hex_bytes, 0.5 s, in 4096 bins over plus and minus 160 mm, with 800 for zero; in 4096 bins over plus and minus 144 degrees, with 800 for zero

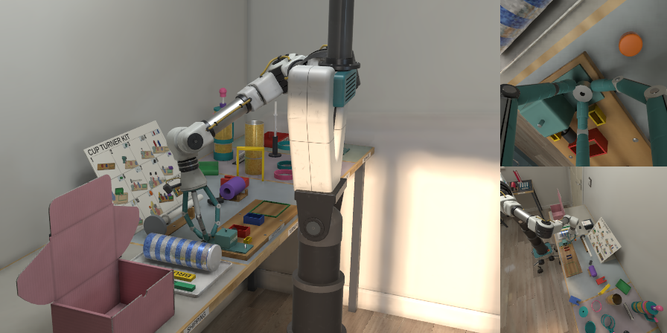R -125 830 1995, 24 97 -12, 1 12 99, 21, tips 0 -17 199, 14 9 198, -15 7 200. Base. Camera 869, 0 30 96, 100 0 0

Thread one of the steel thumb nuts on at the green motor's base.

7EE7F37C87FE8016EFD9080075182887686181B751879845800800800
